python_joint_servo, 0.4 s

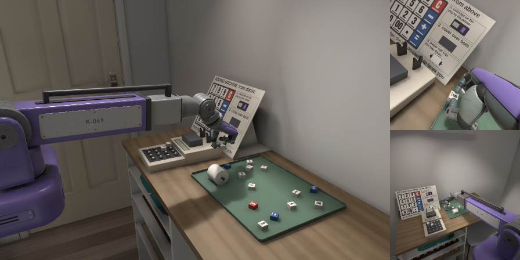R joints -7 85 86 10 -47 -2, 716 125 85, -1 15 -99, 99 13 1, 0, tips 19 32 104, 19 61 105, 7 32 71, -8 28 65, -17 31 57. Torso joints 695. Base. Camera 163 -818 558, 40 85 -34, 90 -44 -4
arm.servo_j([-0.116, 1.476, 0.086, 0.176, -0.828, -0.040])
arm.gripper.move(0.000)
arm.move_thumb(0.019, 0.032, 0.104)
arm.move_index(0.019, 0.061, 0.105)
arm.move_middle(0.007, 0.032, 0.071)
arm.move_ring(-0.008, 0.028, 0.065)
arm.move_little(-0.017, 0.031, 0.057)
torso.move(0.695)
base.move(0.000, 0.000, 0.000)

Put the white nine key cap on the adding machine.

arm.servo_j([-0.144, 1.473, 0.087, 0.551, -1.045, -0.687])
arm.move_thumb(0.017, 0.034, 0.102)
arm.move_index(0.020, 0.055, 0.102)
arm.move_middle(0.007, 0.033, 0.071)
arm.move_ring(-0.009, 0.028, 0.063)
arm.move_little(-0.017, 0.031, 0.058)
